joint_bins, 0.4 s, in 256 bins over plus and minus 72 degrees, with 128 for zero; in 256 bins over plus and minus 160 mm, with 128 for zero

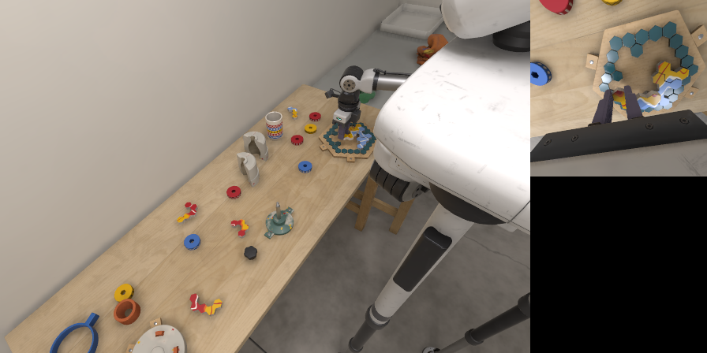R joints 101 92 -93 123 90 -86 14, 552 -253 929, 0 1 -100, 15 -99 -1, 21. Torso joints 685. Base. Camera 107 476 1662, 52 -40 -75, -68 -72 -9

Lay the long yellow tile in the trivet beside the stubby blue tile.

129 126 125 126 125 129 125 28 128 128 128 128
